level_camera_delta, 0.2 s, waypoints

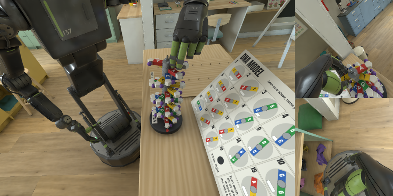R -377 762 460, 70 48 53, -4 77 -64, 96, tips 15 -12 123, 21 106 124, 4 106 125, -13 107 122, -28 104 102. L 68 210 341, -10 99 -2, 28 5 96, 11, tips 14 -34 123, 23 -60 125, 6 -60 125, -10 -43 56, -22 -42 51. Base. Camera 1307, -6 71 70, 100 8 0

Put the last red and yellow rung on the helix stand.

R500501500500500500500 L500501500500501500489t502483494i499509497m500509496r500501499l500500500 B500500500
